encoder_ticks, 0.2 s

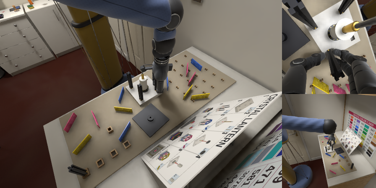R joints 86 44 -112 97 -66 0 14, 721 -288 949, -10 6 -99, -61 78 11, 22, tips 0 -23 176, 15 22 178, -15 22 178. Torso joints 927. Base. Camera 952 -676 1472, -41 45 -79, 80 60 -7
3025,2549,775,3150,1295,2053,2207,22,0,-23,176,15,22,178,-15,22,178,927,0,0,2048

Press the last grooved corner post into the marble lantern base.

3034,2554,779,3163,1285,2055,2214,27,0,-26,176,15,24,178,-15,24,178,927,0,0,2048
